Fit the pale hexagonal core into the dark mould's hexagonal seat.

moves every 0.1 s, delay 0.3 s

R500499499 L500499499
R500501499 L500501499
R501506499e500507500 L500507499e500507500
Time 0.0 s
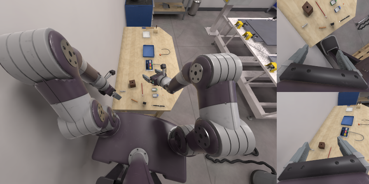C563 R524643361456548576588504548094e552551290 L464649325525596511569490428094e459534285

R501513499e500514500 L501513499e500514499
R500520499e500520500 L501519499e500520500
R500524500e500524503 L500524499e499523504
R500526500e500526503 L500526499e499524504
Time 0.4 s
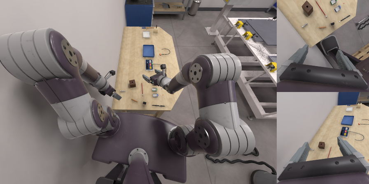C563 R524644361456548576588504548094e552552290 L464650325525596511569490428094e459534285

R501524499e500524501 L500525500e499524502
R501522499e500523499 L501522499e500523499
R500521499e500522500 L501521499e500522499
R500521499e500522500 L500521499e500522499
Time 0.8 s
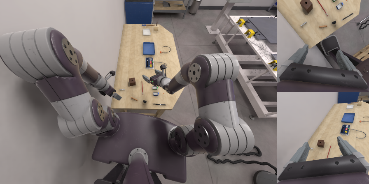C563 R524645361456548576588504548094e552553291 L464651325525596511569490428094e458535287

R500522499e500523500 L500522499e500523500
R501521499e500522499 L500521499e500522499
R501522499e500522500 L500522499e500522500
R500521499e500522500 L500521499e500522499
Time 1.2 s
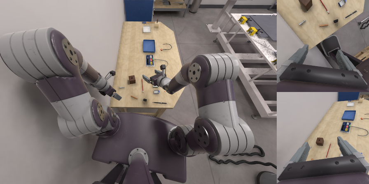C563 R524645361456548576588504548094e552553291 L464651325525596511569490428094e458535287

R500519499e500521498 L501519499e501521498
R500515499e500518495 L501515499e502519494
R501508499e500511497 L500509499e501512495
hold
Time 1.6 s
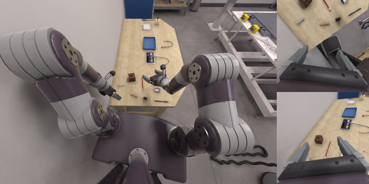C563 R524645361456548576588504548094e552552290 L464651324525596511569490428094e459535286

hold
hold
hold
hold
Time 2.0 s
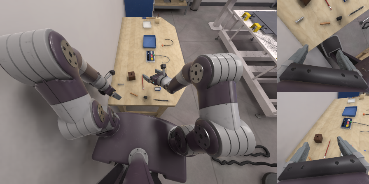C563 R524643361456548576588504548094e552551290 L464650324525596511569490428094e459534285

R495505495500498500460
R489511491499495499460
R482521484498490497470
R476531478497485496500
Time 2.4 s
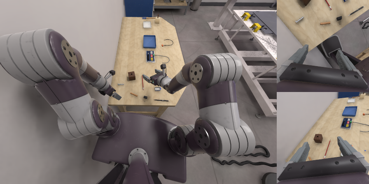C563 R523645360455549575587504549061e551552290 L464650324525596511569490428094e459534285

R474538475496481495500 L501499500
R475542475496480495500e494527516 Le500500501
R477544477496480494500e494532511 Le500500502
R478546479497480494500e493536510 Le500500502
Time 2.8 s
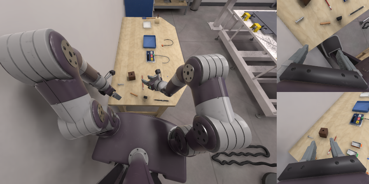C563 R513658351443555561574502567046e549558296 L464650325525596511569490428094e459534285

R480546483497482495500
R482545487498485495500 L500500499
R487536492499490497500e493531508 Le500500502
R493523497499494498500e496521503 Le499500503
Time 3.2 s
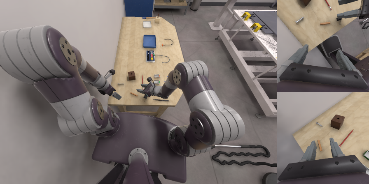C563 R504675344434561544556501583046e546572302 L464648325525596511569490428094e459533285

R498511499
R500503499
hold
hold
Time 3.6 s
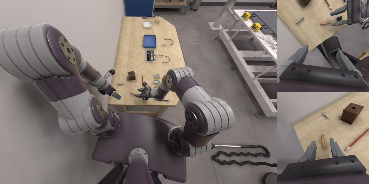C563 R500686342432564535547500589046e544582304 L464649325525596511569490428094e459533286

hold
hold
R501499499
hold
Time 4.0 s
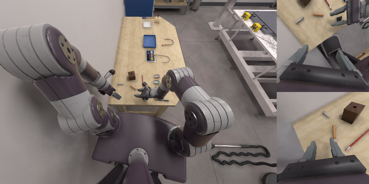C563 R500686342432565536547500588046e544581304 L464649325525596511569490428094e459533286

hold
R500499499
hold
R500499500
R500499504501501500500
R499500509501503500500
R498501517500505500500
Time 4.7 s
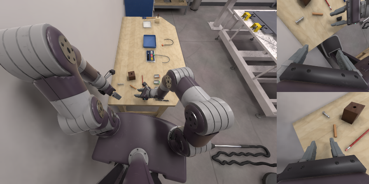C563 R500686342432565536547500588046e544581304 L464649325525596511569490428094e459533286

R497501524500506500500
R496500527500507500500
R496500526500507500500
R498499521501506500500
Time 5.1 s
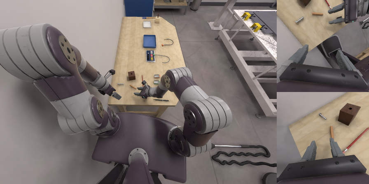C563 R499686350435564540552500585046e542583306 L464649325525596511569490428094e459533286

R499500513501504500500
R500499506
R500499501500501500500
hold
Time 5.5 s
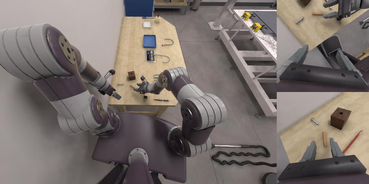C563 R498687359438564545559500581046e541585308 L464649325525596511569490428094e459533286

hold
R499503500500500500484
R497508502
R496514503
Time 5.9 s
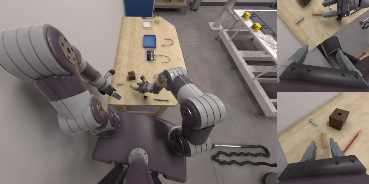C563 R498687359439564546560500580044e541585308 L464649325525596511569490428094e459533286

R496519503
R497517501
R499511500
R501505499
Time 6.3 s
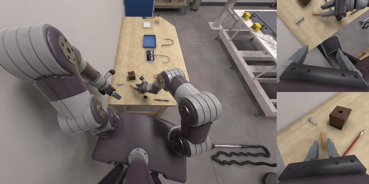C563 R496693361438564545559500580030e539591310 L464649325525596511569490428094e459533286

hold
hold
R500499499
R500499499500501500470
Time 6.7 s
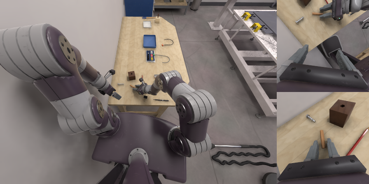C563 R496696361438564546559500580030e539594310 L464649325525596511569490428094e459533286

hold
hold
hold
R500495499
R500488499
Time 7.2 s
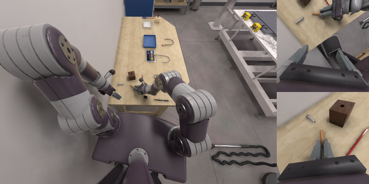C563 R496696361439564546560500580012e538594310 L464649325525596511569490428094e459533286

R501483499
R501482499
R500486499
R500493499
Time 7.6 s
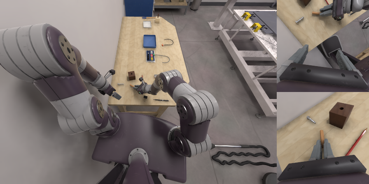C563 R496692361439564546560500580012e539590309 L464649325525596511569490428094e459533286

hold
hold
R500491499498502502500
R500481500494505504500
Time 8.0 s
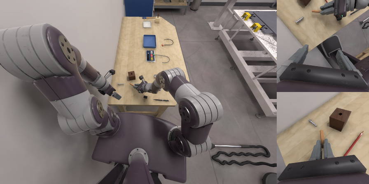C563 R496689361439564546560500580012e539587308 L464649325525596511569490428094e459533286

R500468502486511509500
R499459505479517513500
R498459509473523516500
R497464514469526518500
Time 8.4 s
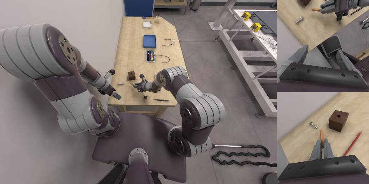C563 R496679362438565544569517571012e540581307 L464649325525596511569490428094e459533286

R496471517466528519500
R496478518465529518500
R496484519465530517500
R496488520466531516500
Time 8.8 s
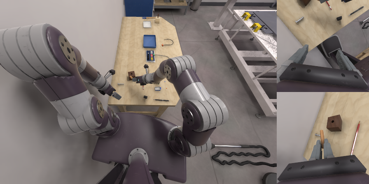C563 R495666367437567539578554531012e540568309 L464649325525596511569490428094e459533286

R496491521466532516500
R496494521466532515500
R496497520466532514500
R496499519465533514500
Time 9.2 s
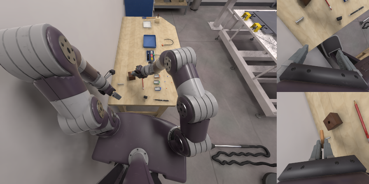C563 R493661376437570533561571466012e540566314 L464649324525596511569490428094e459533286

R496502518465534513500
R496504517465534512500
R497507515467533511500
R498509512470531509500
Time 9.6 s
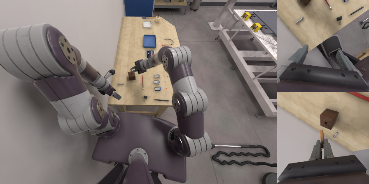C563 R491662384437573527519548414012e539571320 L464649324525596511569490428094e459533285

R499509507477524507500
R500507502485516505500
R501504500493508502500
hold
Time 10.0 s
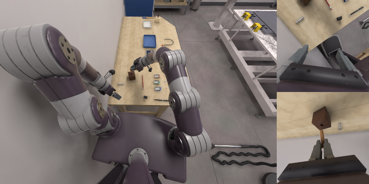C564 R490666390438575522474508404012e538578324 L464649324525596511569490428094e459533285

hold
hold
hold
R501501499499500500500
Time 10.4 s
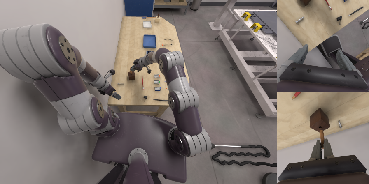C563 R490667390438575522468501405012e538579324 L464649324525596511569490428094e459533285

R502504500498500499500
R502506501498500498500
R502505501
R501504499
R501502499500500500500
R501502499
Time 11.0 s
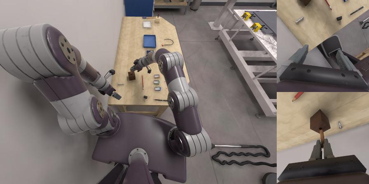C563 R490669390439577520468499405012e538582325 L464649324525596511569490428094e459533285

R501501499
R501501498
hold
hold
